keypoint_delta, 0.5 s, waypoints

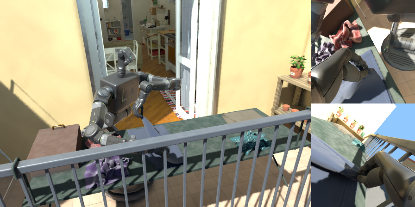R 21 794 1022, 47 87 17, 82 -50 29, 0, tips 16 35 124, 21 51 126, 2 49 126, -12 47 122, -28 49 109. L -140 744 1423, 24 97 9, 91 -26 33, 1, tips 14 -40 124, 22 -54 126, 5 -57 125, -13 -50 122, -27 -51 110. Base. Camera 1623, -2 42 91, 100 4 0

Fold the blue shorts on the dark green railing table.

R470534495535479504525480499t504535483i498477489m502490494r500500500l500500500 L444549486518494501527494506t506464481i497520491m500511495r500501500l500500500 B500500500
